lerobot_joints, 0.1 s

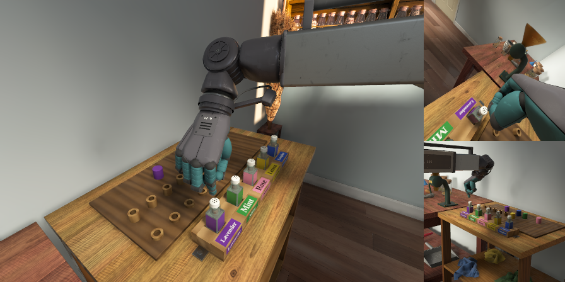R joints -8 85 154 36 -86 -92, 645 194 128, 0 -3 -100, -13 99 -2, 0, tips 27 51 83, 17 53 120, 6 40 92, -10 35 87, -23 36 81. Torso joints 684. Camera 498 428 367, 47 -75 -46, -85 -52 -2
{"j1.pos": -8.2, "j2.pos": 85.2, "j3.pos": 154.5, "j4.pos": 35.7, "j5.pos": -86.0, "j6.pos": -92.0, "grip.pos": 0, "thumb_x.pos": 27.3, "thumb_y.pos": 51.0, "thumb_z.pos": 83.1, "index_x.pos": 17.4, "index_y.pos": 52.6, "index_z.pos": 119.7, "middle_x.pos": 5.7, "middle_y.pos": 39.7, "middle_z.pos": 92.1, "ring_x.pos": -9.8, "ring_y.pos": 34.9, "ring_z.pos": 87.0, "little_x.pos": -22.9, "little_y.pos": 35.9, "little_z.pos": 80.8, "t1.pos": 684.0}

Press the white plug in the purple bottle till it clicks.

{"j1.pos": -8.2, "j2.pos": 85.2, "j3.pos": 154.1, "j4.pos": 35.7, "j5.pos": -86.0, "j6.pos": -92.0, "grip.pos": 0, "thumb_x.pos": 22.3, "thumb_y.pos": 46.2, "thumb_z.pos": 82.1, "index_x.pos": 17.5, "index_y.pos": 49.2, "index_z.pos": 118.8, "middle_x.pos": 6.2, "middle_y.pos": 36.8, "middle_z.pos": 87.6, "ring_x.pos": -8.9, "ring_y.pos": 31.4, "ring_z.pos": 78.7, "little_x.pos": -19.2, "little_y.pos": 32.9, "little_z.pos": 73.0, "t1.pos": 684.0}
